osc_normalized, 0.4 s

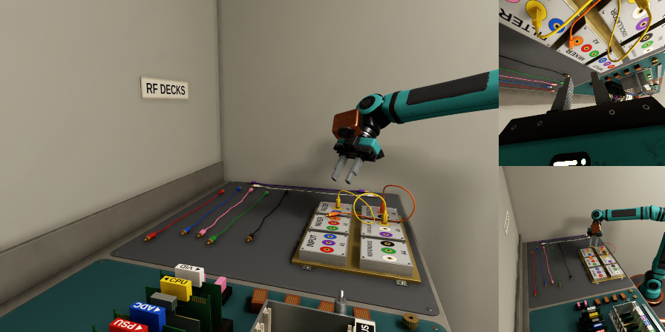R 584 -135 143, 32 57 -76, -87 49 0, 32. Base. Camera 520 740 342, 35 -92 -19, -93 -35 -1

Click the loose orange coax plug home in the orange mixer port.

[0.040, -0.018, -0.166, 0.097, -0.068, -0.131, 0.41, 0.000, 0.000, 0.000]
